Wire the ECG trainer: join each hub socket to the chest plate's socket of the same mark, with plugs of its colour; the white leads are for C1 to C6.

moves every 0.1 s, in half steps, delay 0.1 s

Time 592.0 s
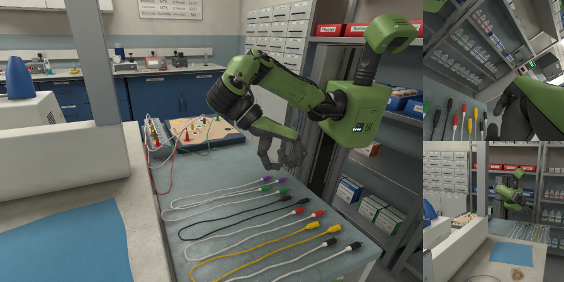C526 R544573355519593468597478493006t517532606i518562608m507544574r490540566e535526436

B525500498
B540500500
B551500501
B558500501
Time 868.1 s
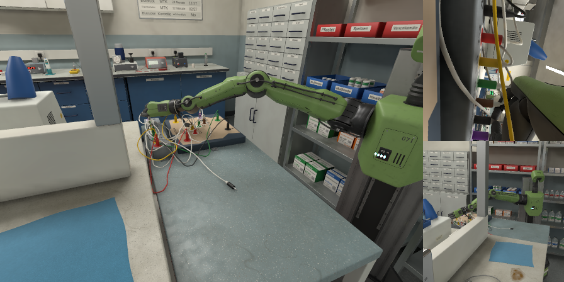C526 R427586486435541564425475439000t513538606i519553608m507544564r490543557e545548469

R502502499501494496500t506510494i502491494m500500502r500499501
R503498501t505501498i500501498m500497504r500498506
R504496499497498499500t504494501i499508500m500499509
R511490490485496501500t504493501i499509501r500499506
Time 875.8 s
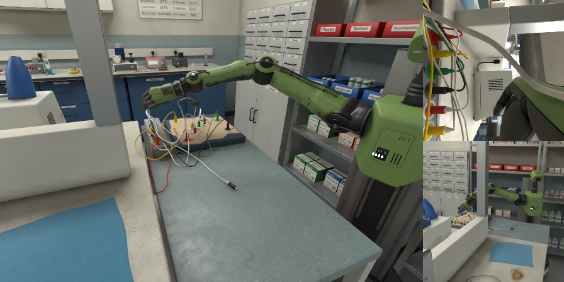C526 R434569461422555530450476417006t518532606i518562608m506543574r490540566e554535478

R472508530537508509500
R475504525537506509500
R481502519535504510500
R489498510528502510500
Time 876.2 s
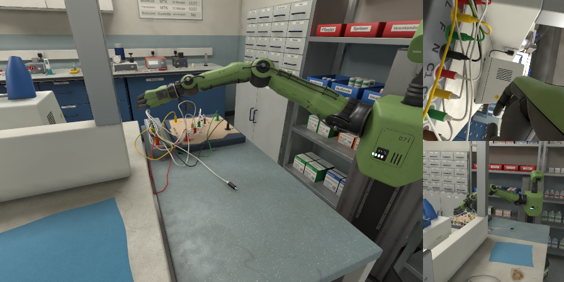C526 R428570468421539547447495415006t518532606i518562608m506543574r490540566e550536471

R495498504516500505500
hold
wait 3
R502498499
hold
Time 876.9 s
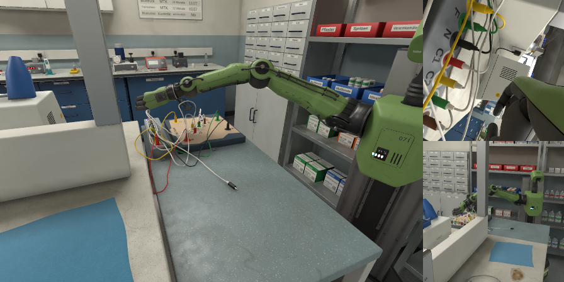C526 R427570469420532551447502415006t518532606i518562608m506543574r490540566e549537469

hold
hold
R501472497499498503500
R501442497497494503500
R503422497489490499500
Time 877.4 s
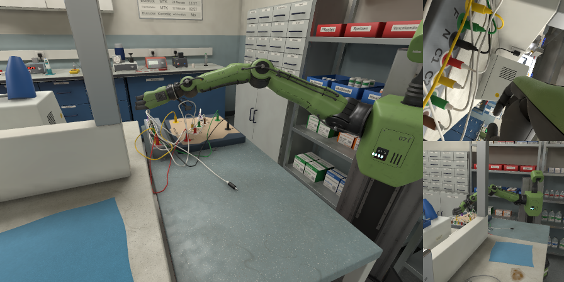C526 R427568469419532550448501415006t518532606i518562608m506543574r490540566e549536470

R506418494482490491500
R511420488478490484500
R519424481477492480500
R529434474475492476500
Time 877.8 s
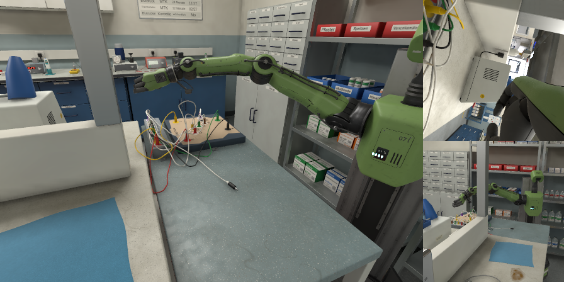C526 R428552467418541540453494412006t518532606i518562608m506543574r490540566e550532467

R541444464475490475500
R547460457476488472500
R550472454476488472500
R553482449476488472500
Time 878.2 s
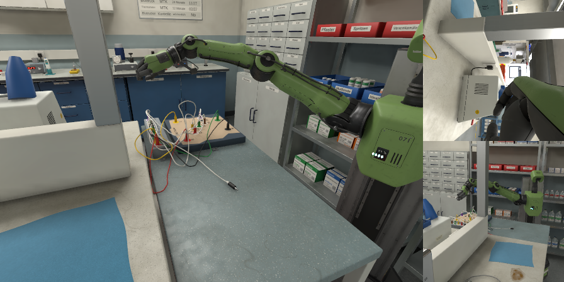C526 R436541460425561526458486410006t518532606i518562608m506543574r490540566e550529462

R555492448474488473500
R557500448474486473500
R558506445474486473500
R559510443476488472500
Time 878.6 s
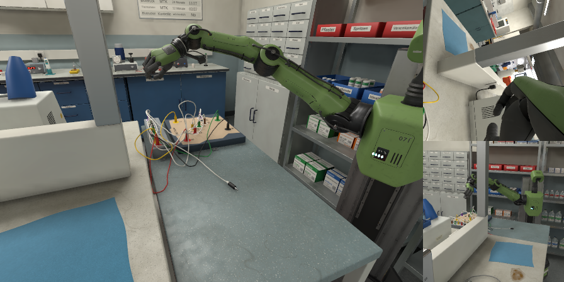C526 R447539448438578507463478410006t518532606i518562608m506543574r490540566e553524464

R561514442476488470500
R563518442477490469500
R565524441479490467500
R566528438481492466500
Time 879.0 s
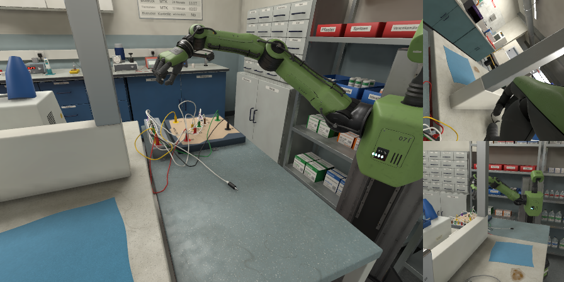C526 R460542435456589488464470412006t518532606i518562608m506543574r490540566e558520468

R567532436481494466500
R569536435483496466500
R571540435486496463500
R571546433488498462500
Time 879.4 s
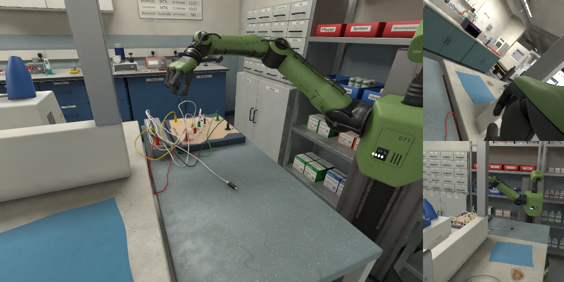C526 R475549421479594473461467414006t518532606i518562608m506543574r490540566e562518473

R571550433490502463500
R569556435493504465500
R566560438495506466500
R564566439497508465500
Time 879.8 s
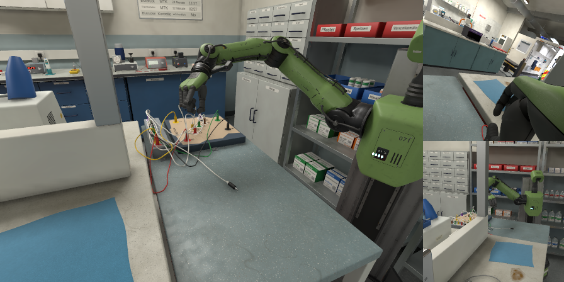C526 R491560407504594467452473417006t518532606i518562608m506543574r490540566e563517474

R561572442498512467500
R557580448499514471500
R550588454501518472500
R539596464504522473500
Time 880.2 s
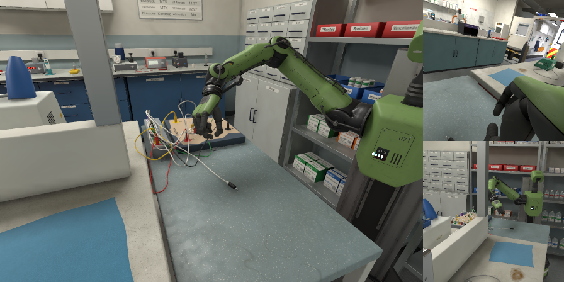C526 R504575394523590464440484422006t518532606i518562608m506543574r490540566e562518473

R527598474505522477500
R516588484508518485500
R508570493506514492500
R503540497503508497500
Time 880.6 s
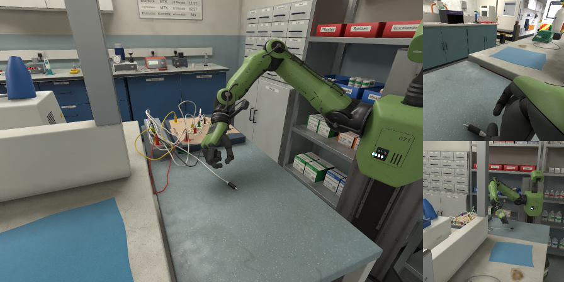C526 R511594389532587463427498431006t518532606i518562608m506543574r490540566e558521470

hold
hold
hold
hold
hold
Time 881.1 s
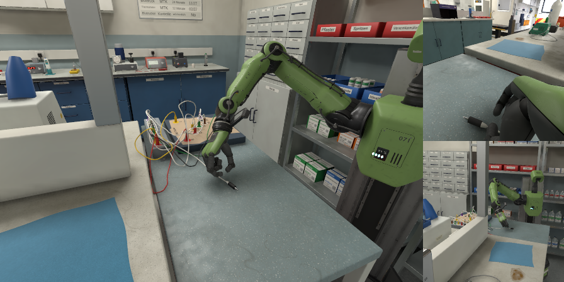C526 R511599388532587463425500434006t518532606i518562608m506543574r490540566e557522468

R498500501
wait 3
R507508489504502505500
R515518480509502508500
R517524480509502510500
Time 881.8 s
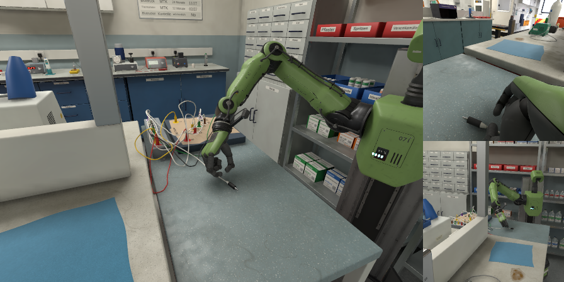C526 R511600388531588464425499434006t518532606i518562608m506543574r490540566e557521468

R510524486507502508500
R504522494506504504500
R501518497
R501508497503502501500
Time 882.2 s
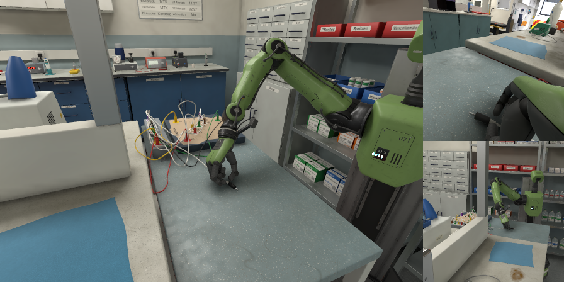C526 R514605385526591469424499436006t518532606i518562608m506543574r490540566e556519462

hold
hold
hold
R500502500t499505500i500495500
hold
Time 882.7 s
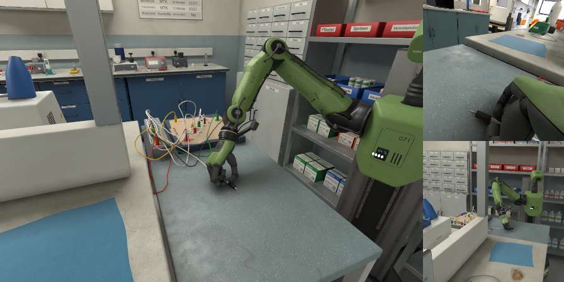C526 R514606385525592469423500436006t518532606i518562608m506543574r490540566e556519461

Ri501495500
Ri501495500
Ri500495500
Rt500497500i500500499
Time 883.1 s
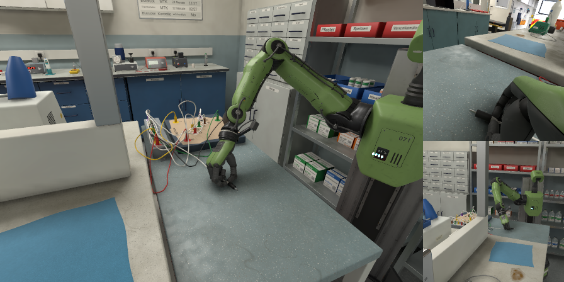C526 R514606385525592469423500436000t517536606i519556608m506543574r490540566e556519461

Rt501503498i501496497m500500498r500500498
Rt502509495i502492495m500500497r500500497
Rt501512494i502489493m500500497r500500497
Rt501507496i501493496m500500497r500500497
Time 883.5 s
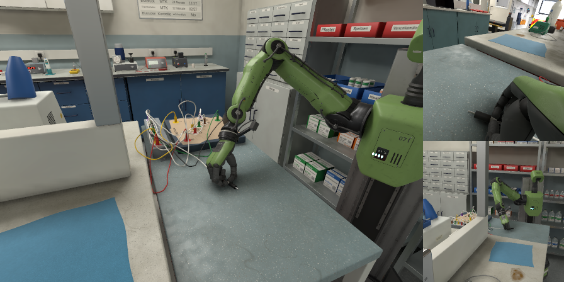C526 R514607385525592469423500436000t518536605i520554607m507544572r490540564e556519461

Rt500504498i500495498m500500497r500500497
Rm500500497r500500497
R498490501497498499500m500500497r500500497
R496472501495496497500t501505498m500500497r500501497
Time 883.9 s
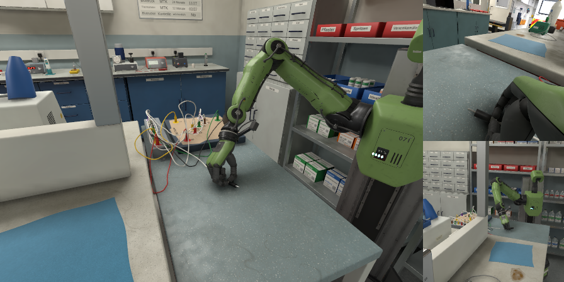C526 R514607385525592469423500436000t518537605i519553607m507544569r490540561e556519461

R490450503495492504500
R480434504496484514500t501506498i501495498m500500497r500501498
R471428507497480522500
R464426512498480526500
